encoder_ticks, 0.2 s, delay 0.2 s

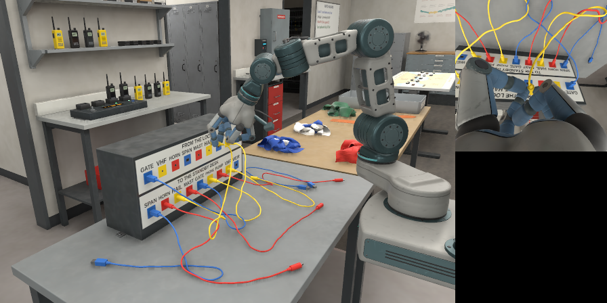R joints 39 -84 6 105 25 41 -28, 584 131 260, 51 6 -86, 51 78 36, 23, tips 0 -25 127, -23 0 98, 0 18 156, -17 0 156. Torso joints 585. Base. Camera -8 963 571, 54 -78 -31, -83 -56 -2
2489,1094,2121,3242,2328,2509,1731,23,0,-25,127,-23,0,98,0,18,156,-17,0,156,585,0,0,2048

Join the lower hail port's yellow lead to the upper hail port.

2555,1174,2119,3242,2275,2499,1696,8,0,-25,127,-23,0,98,0,-2,145,2,0,144,585,0,0,2048
